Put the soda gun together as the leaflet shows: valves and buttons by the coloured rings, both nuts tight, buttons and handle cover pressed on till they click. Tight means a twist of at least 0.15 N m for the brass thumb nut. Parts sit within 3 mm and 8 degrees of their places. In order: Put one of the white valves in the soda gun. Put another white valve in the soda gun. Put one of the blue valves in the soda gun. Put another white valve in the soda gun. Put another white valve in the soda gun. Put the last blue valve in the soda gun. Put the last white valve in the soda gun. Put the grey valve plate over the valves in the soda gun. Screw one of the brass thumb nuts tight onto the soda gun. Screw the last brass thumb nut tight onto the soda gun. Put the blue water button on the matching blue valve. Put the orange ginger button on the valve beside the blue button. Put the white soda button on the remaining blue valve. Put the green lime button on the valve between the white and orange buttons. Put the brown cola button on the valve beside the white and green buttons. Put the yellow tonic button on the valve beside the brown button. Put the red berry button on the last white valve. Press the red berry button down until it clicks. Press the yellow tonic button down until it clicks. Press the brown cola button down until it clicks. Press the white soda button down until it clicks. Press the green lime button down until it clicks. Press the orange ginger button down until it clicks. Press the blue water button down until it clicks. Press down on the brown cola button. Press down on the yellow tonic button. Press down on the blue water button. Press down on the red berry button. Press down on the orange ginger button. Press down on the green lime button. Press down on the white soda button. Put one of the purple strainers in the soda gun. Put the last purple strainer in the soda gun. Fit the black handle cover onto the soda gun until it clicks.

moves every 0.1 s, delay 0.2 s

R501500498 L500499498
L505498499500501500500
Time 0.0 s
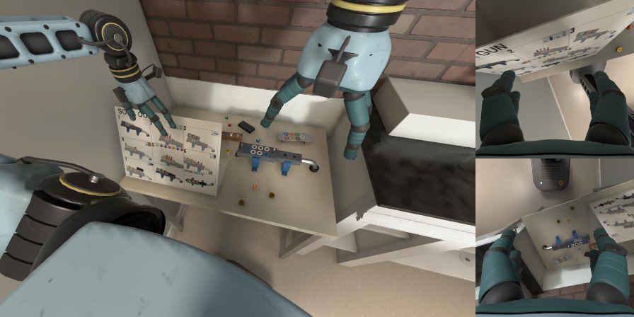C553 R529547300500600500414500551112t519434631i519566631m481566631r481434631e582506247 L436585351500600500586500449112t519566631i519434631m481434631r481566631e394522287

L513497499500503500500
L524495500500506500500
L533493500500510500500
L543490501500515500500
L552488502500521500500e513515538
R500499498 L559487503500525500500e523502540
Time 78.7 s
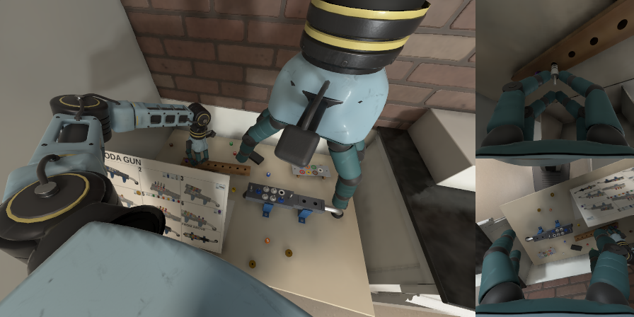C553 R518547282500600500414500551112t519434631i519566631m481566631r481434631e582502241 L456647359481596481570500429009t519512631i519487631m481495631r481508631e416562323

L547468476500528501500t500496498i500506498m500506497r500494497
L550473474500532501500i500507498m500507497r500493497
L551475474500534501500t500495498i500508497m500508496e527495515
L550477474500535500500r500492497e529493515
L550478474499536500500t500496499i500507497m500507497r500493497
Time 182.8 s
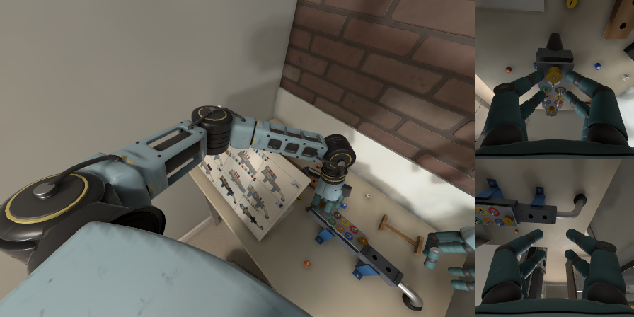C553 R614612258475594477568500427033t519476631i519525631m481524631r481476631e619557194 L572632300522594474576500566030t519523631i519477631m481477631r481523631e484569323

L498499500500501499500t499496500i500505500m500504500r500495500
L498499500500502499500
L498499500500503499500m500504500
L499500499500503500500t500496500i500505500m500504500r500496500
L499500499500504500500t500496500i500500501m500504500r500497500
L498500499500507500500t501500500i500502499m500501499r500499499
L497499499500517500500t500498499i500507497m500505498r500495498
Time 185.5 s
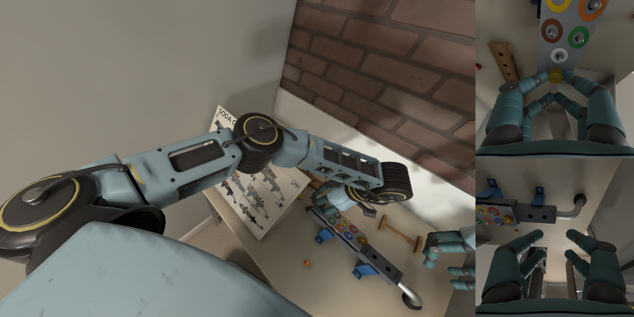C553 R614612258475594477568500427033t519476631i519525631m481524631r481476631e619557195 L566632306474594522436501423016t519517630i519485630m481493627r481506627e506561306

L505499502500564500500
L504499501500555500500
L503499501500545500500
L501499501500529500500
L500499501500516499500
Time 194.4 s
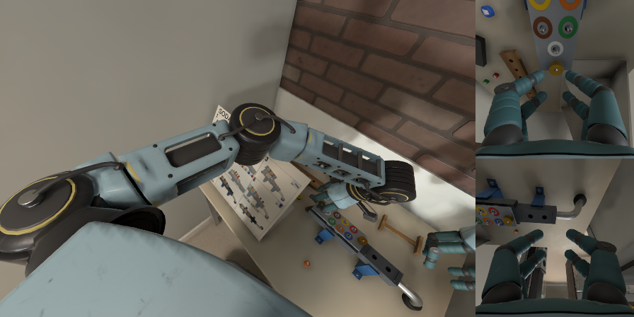C553 R614612258475594477569500427033t519476631i519525631m481524631r481476631e619557194 L567628307480594527420500440029t519523631i519477631m481480630r481521631e505558307

L496500490501422500500
L498500491500422500500
L500500492500421500500
L501500493500421500500
L503499494500421500500
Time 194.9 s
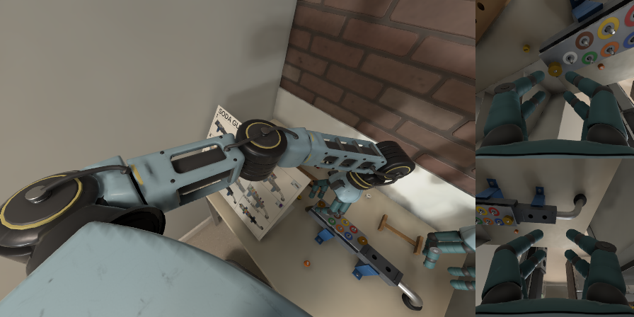C553 R614612258475594477569500427033t519476631i519525631m481524631r481476631e619557194 L566629303467594492524500403029t518523631i519477631m481477631r481523631e508563302

L504499494499421500500
L505499496499420500500
L506499498499421500500
L506499499499423500500e460509530
L506500500499427499500e464508525
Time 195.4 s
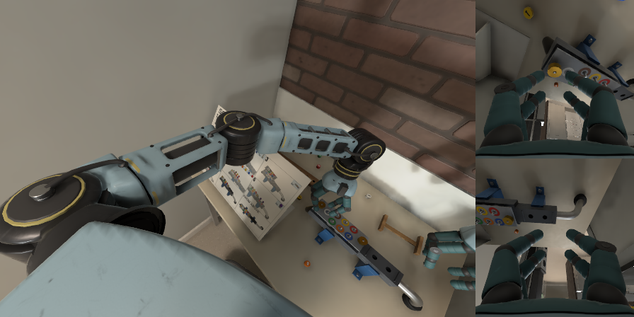C553 R614612258475594477568500427033t519476631i519525631m481524631r481476631e619557194 L568629300491594468596500473029t518523631i519477631m481477631r481523631e499566313

L505502501499437499500
L503505501499449499500
L501508501499466500500
L500510500
hold
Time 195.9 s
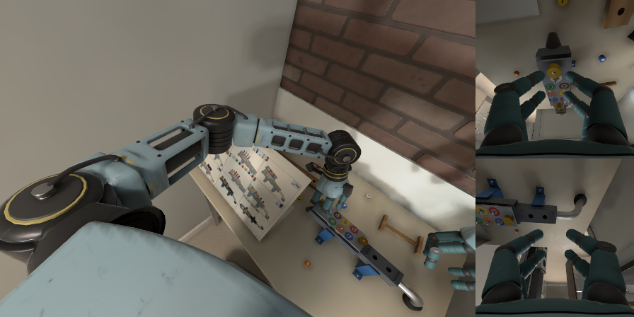C553 R614612258475594477568500427033t519476631i519525631m481524631r481476631e620557194 L572630300520594473582499557029t518523631i519477631m481477631r481523631e486568323

hold
hold
L498500500
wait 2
L498499500500501499500t500496500i500505500m500505500r500495500
L499499500500502499500
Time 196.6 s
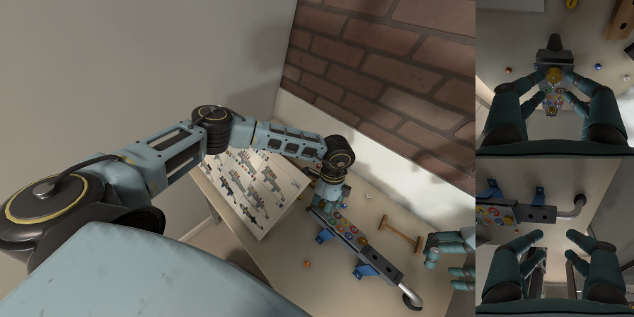C553 R614612258475594477569500427033t519476631i519525631m481524631r481476631e620557194 L572632300522594474576500565029t518523631i519477631m481477631r481523631e484569323

L498499499500503499500t500496500i500505500m500506500r500495500
L498499499500503500500t500496500i500501500m500505500r500496500
L498500499500504500500t500498500i500505499m500504499r500496499
L498500499500507500500t500495498i500510496m500509496r500491496
L497500499500517500500t500492496i500516494m500513494r500486494
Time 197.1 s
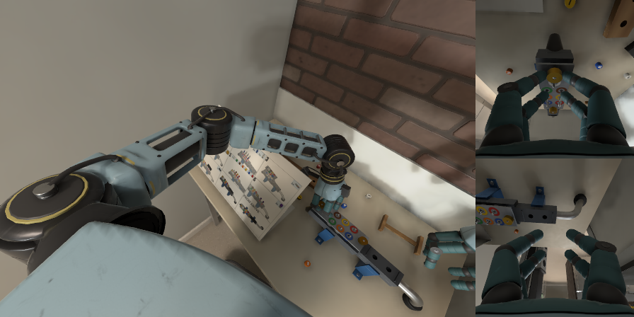C553 R614612258475594477568500427033t519476631i519525631m481524631r481476631e620557194 L572632300522594474577499563021t518518631i519481631m481483631r481517631e484569323

L496499498500528500500t500492497i500516494m500512495
L495499498500543500500t500490497i500517494m500509497r500491497
L493499498500554500500
L492499499500563500500
L491499500500568500500
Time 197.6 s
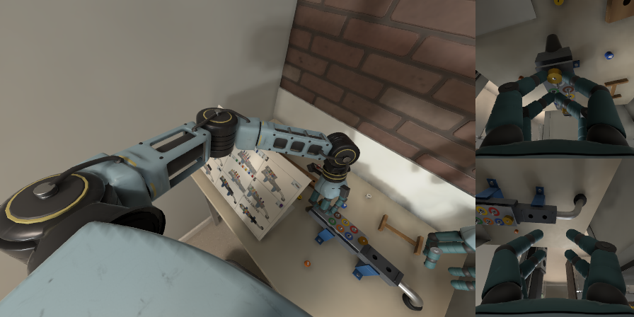C553 R614612258475594477569500427033t519476631i519525631m481524631r481476631e620557194 L571632300512594468594500535017t518516630i519483631m481494627r481506627e487570321

L491499501500571500500
L491499502500571499500
L492499503500572499500
L492499505500571500500t500491497i500515495m500504498r500496498
L493499506501572500500
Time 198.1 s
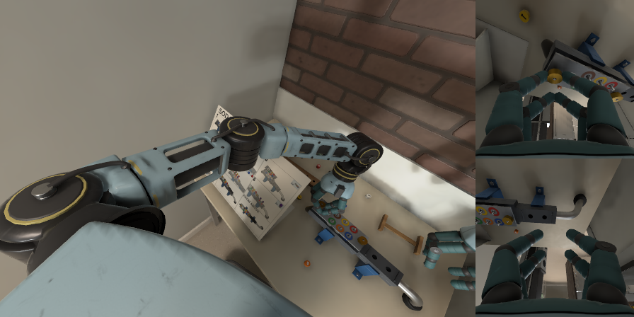C553 R614612258475594477569500427033t519476631i519525631m481524631r481476631e619557194 L567632300482594471585500448017t518517630i519484631m481494628r481506627e500568311

L495499507501571500500i500514495
L496499507501572500500t500492497i500513495r500497498
L497499508500571500500m500503499r500497499
L499499508500571500500i500512495
L500499507500571500500
